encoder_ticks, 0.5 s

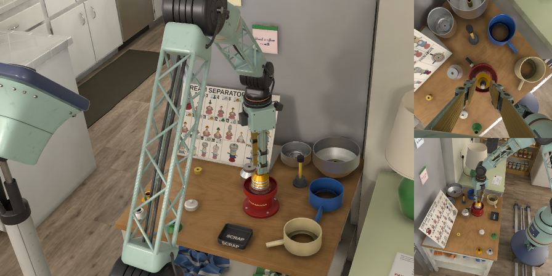R joints 30 29 110 0 41 49, 637 -347 932, 0 0 -100, -98 -19 0, 42. Torso joints 24. Base. Camera -825 -172 1992, 84 0 -54, -6 -100 -8
2388,2382,3297,2051,2513,2608,42,24,0,0,2048

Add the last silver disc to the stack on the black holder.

2328,2305,3289,2050,2599,2669,46,24,0,0,2048
